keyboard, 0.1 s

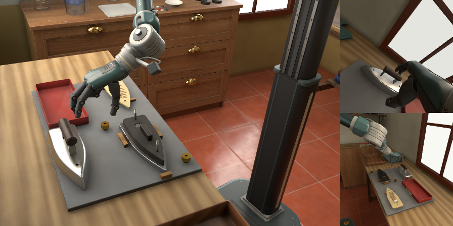R -165 520 772, -21 97 -9, -88 -23 -42, 81, tips 15 -1 124, 24 95 126, 6 95 125, -10 40 66, -22 39 60. Base. Camera 669, 3 55 83, 100 -5 0

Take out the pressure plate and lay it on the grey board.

> d22 w9 i1 l2
